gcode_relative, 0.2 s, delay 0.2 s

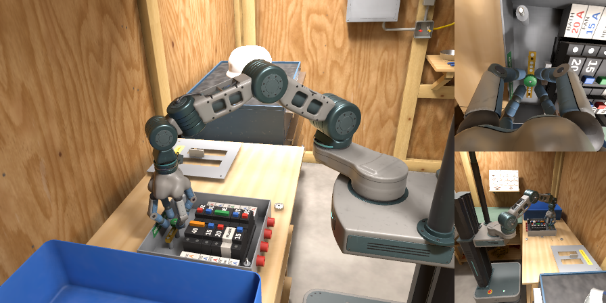R 592 191 69, 0 0 -100, -75 66 0, 33, tips 0 -26 157, 26 0 158, 0 26 158, -26 0 158. Base. Camera 202 931 704, 26 -84 -47, -96 -26 -6

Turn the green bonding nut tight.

G91 G1 X-0.2 Y0.1 Z-1.7 A0.0 B0.3 C22.3 S21.3
M100 (thumb) 0.0 8.6 -0.1
M100 (index) -5.7 0.0 0.1
M100 (middle) 0.0 -5.8 0.1
M100 (ring) 7.9 0.0 -0.1
